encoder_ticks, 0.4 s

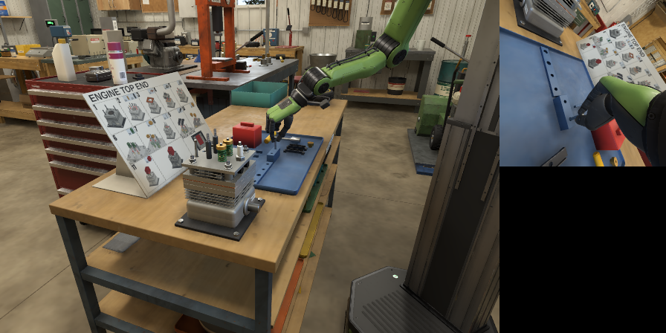R joints -11 25 90 -41 14, 424 -376 892, 3 -27 -96, 99 -10 6, 0, tips 15 37 124, 17 54 125, 6 43 68, -10 40 60. Torso joints 923. Base. Camera 917 481 1240, -38 -83 -42, -91 42 -1
1923,2332,3070,1576,2210,0,15,37,124,17,54,125,6,43,68,-10,40,60,923,0,0,2048

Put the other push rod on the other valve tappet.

1920,2338,3086,1564,2215,0,16,41,123,18,49,124,7,44,66,-10,41,58,923,0,0,2048
